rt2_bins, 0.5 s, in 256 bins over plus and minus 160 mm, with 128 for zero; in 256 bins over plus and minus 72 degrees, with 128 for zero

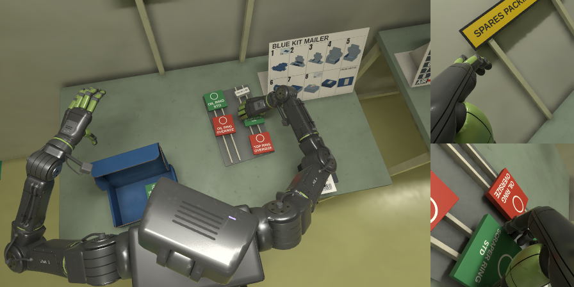R 524 -305 844, 24 1 -97, -6 100 -1, 87, tips 16 -9 124, 20 95 127, 4 92 125, -13 91 121, -28 91 108. L 462 239 1167, 51 -31 -80, -70 40 -59, 96, tips 15 36 106, 21 -130 107, 4 -131 108, -12 -131 104, -30 -124 84. Base. Camera 36 -51 1945, 33 -6 -94, -19 -98 0

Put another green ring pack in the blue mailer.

0 125 131 211 128 128 128 65 127 128 128 129 128 128 128 128 128 128 128 128 128 128 128 128 128 128 128 128 128 0 128 128 128 128 128 128 128 128 128 128 128 128 128 128 128 128 128 128
